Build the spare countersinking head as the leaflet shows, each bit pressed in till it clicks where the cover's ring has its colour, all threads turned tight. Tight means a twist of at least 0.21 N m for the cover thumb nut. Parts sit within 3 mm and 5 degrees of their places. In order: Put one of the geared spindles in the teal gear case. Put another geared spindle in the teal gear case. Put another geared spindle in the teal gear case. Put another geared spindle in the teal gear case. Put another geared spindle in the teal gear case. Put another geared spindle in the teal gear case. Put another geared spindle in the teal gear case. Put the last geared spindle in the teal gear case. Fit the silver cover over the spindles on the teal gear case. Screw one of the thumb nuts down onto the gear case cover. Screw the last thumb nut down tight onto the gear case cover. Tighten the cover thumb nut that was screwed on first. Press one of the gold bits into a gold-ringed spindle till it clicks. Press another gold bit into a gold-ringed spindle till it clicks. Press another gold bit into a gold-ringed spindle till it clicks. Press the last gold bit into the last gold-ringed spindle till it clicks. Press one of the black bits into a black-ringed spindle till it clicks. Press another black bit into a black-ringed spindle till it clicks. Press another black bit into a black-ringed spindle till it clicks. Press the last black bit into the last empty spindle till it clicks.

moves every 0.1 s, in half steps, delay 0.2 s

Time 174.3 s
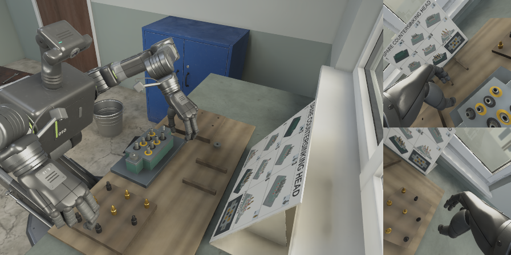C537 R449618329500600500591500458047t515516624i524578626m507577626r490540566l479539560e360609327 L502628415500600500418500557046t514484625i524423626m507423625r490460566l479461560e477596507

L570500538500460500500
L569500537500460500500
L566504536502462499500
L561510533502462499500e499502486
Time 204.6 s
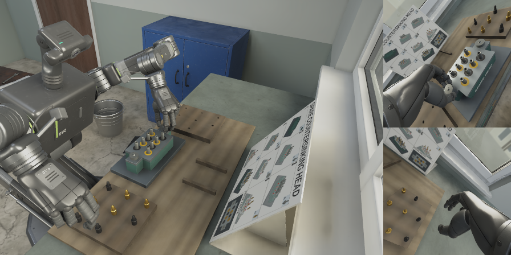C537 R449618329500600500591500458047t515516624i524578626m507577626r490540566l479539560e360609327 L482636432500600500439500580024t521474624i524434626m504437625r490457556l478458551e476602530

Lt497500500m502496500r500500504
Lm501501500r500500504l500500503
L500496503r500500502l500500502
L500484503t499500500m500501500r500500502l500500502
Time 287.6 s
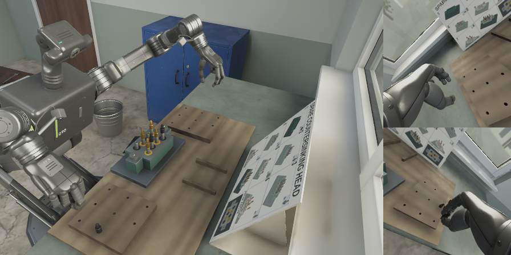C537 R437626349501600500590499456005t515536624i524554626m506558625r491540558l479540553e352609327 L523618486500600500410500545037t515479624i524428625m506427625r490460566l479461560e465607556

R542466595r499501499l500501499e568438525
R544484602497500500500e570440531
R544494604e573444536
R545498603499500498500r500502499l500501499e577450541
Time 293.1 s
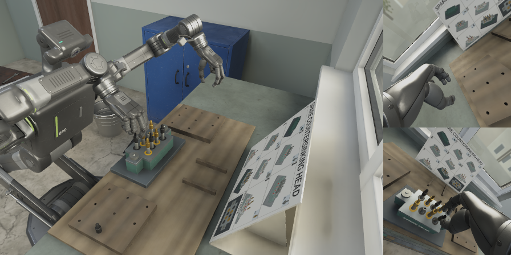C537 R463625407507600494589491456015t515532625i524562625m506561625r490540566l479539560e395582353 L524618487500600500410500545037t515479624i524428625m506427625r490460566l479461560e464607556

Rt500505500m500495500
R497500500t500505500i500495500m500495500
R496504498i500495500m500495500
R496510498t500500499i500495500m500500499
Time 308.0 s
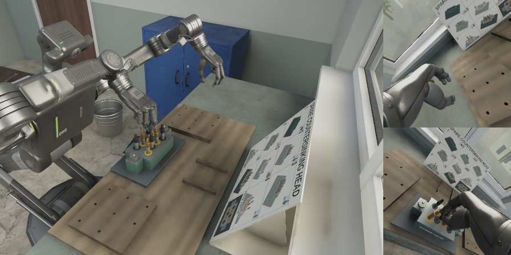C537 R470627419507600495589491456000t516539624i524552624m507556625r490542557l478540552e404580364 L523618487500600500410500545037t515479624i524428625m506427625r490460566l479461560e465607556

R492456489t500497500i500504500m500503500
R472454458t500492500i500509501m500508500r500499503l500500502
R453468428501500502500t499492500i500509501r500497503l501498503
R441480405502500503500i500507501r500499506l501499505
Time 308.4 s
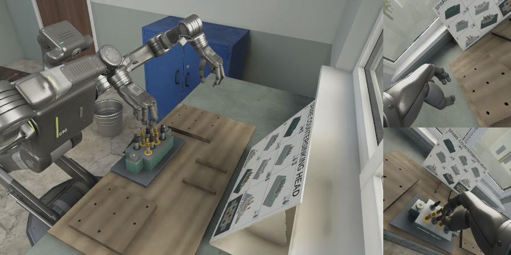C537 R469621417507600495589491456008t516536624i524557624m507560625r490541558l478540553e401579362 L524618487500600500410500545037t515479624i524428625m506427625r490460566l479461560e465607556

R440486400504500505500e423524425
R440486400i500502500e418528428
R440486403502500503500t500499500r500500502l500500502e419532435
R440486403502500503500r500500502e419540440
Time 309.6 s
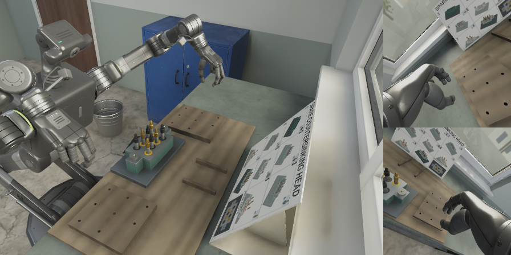C537 R436613361501600500590499456021t515529624i524565625m507565625r490540566l479539559e357600330 L523618487500600500410500545037t515479624i524428625m506427625r490460566l479461560e465607556

R491496491
hold
hold
hold
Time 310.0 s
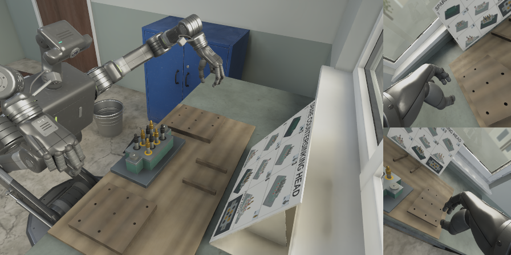C537 R434613358500600500590500456021t515529624i524565625m507565625r490540566l479539559e355602330 L523618487500600500410500545037t515479624i524428625m506427625r490460566l479461560e465607556

hold
hold
R500498503
hold
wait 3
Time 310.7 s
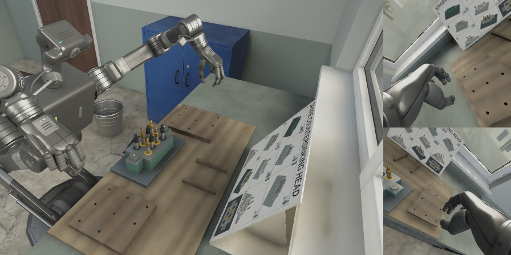C537 R435613358500600500590500456021t515529624i524565625m507565625r490540566l479539559e355602330 L523618487500600500410500545037t515479624i524428625m506427625r490460566l479461560e465607556

hold
hold
hold
hold
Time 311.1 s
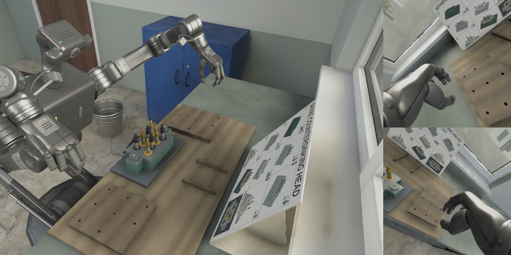C537 R435613358500600500590500456021t515529624i524565625m507565625r490540566l479539559e355602330 L523618487500600500410500545037t515479624i524428625m506427625r490460566l479461560e465607556

hold
hold
hold
hold
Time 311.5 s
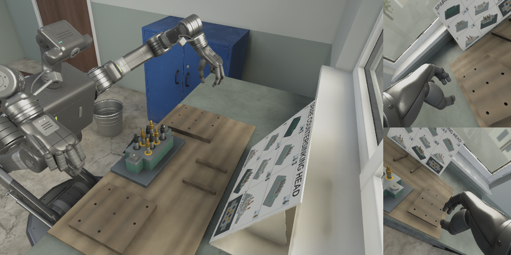C537 R435613358500600500590500456021t515529624i524565625m507565625r490540566l479539559e355602330 L523618487500600500410500545037t515479624i524428625m506427625r490460566l479461560e465607556

done
